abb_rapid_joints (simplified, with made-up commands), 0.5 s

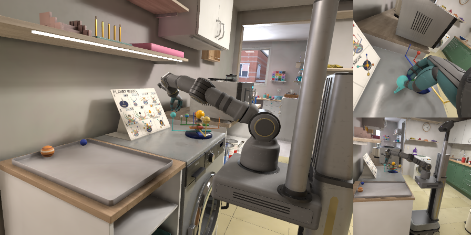R joints -11 64 -72 53 25 68 88, 587 -283 161, 31 -14 -94, -41 -91 0, 15, tips 12 25 104, 17 55 105, 4 52 105. Torso joints 525. Base. Camera -18 820 348, 46 -87 -18, -88 -48 5
MoveAbsJ [-11.1,64.1,-72.4,52.8,25.3,68.0,88.3], v10, fine, tool0;
g_MoveTo 15.4;
Set_thumb [11.9,25.5,104.1];
Set_index [17.2,55.1,105.3];
Set_middle [3.7,51.8,105.0];
Set_torso [524.6];
Set_base [0.0,0.0,0.0];

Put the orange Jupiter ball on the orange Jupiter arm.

MoveAbsJ [-10.3,63.6,-72.5,51.1,25.1,69.4,88.1], v20, fine, tool0;
g_MoveTo 13.6;
Set_thumb [12.5,26.1,104.2];
Set_index [18.0,52.2,105.4];
Set_middle [3.7,52.0,105.7];
Set_base [0.0,0.1,0.0];
